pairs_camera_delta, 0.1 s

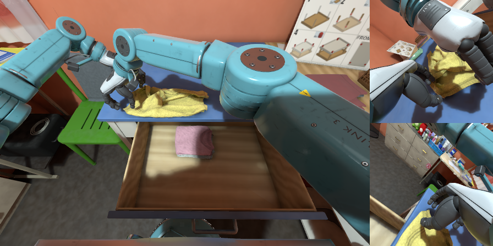R -216 -62 477, 6 58 81, -100 0 7, 39, tips 15 20 124, 21 74 125, 4 74 125. L -205 -153 538, 14 56 82, -99 13 8, 41, tips 15 -19 124, 21 -75 125, 4 -75 125. Base. Head 0 55. Camera 1182, 0 -58 -82

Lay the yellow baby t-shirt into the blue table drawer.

R: position x=-2 y=+15 z=+24 grip=+1 thumb thumb_x=+0 thumb_y=+0 thumb_z=+0 index index_x=+0 index_y=+1 index_z=+0 middle middle_x=+0 middle_y=+1 middle_z=+0 | L: position x=+3 y=+14 z=+24 grip=+3 thumb thumb_x=+0 thumb_y=+1 thumb_z=+0 index index_x=+0 index_y=-1 index_z=+0 middle middle_x=+0 middle_y=-1 middle_z=+0 | base forward=+0 left=+0 turn_left=+0.0 | head pan=-0.1 tilt=+0.0
